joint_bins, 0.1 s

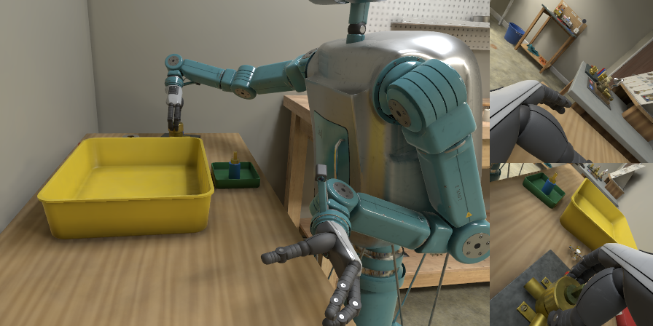R joints 71 58 -25 46 90 -108 -96, 511 -527 72, 0 0 -100, 17 98 0, 45, tips 17 16 124, 21 77 125, 4 76 125. L joints -19 -1 -6 144 105 74 -22, 362 399 78, 88 46 -13, 47 -87 17, 96, tips 15 12 123, 21 -106 124, 4 -106 125. Torso joints 168. Base. Camera 522 797 390, -19 -93 -33, -98 18 4

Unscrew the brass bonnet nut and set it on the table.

124 130 131 132 130 131 133 87 128 122 129 128 133 128 128 131 128 128 128 128 128 128 128 128 255 128 128 128 128 128 128 128 128 128 128 128 128 128
